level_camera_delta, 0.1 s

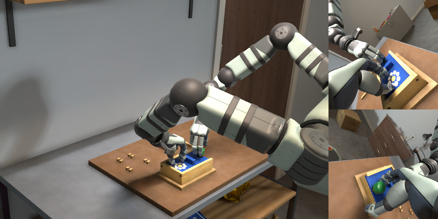R 152 684 1312, -1 100 1, -40 1 -92, 55, tips 15 -5 103, 21 63 106, 5 62 105, -8 34 55. L 73 692 1244, 15 98 14, -69 20 -69, 18, tips 11 -22 105, 20 -53 105, 6 -52 106, -8 -34 55. Base. Camera 771, 2 38 92, 100 -4 0

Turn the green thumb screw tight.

R498501499500486499480t499520502i499498500m501500500r500500500 L498501499500500500498t501498500i500500500m500500500r500500500 B500500500
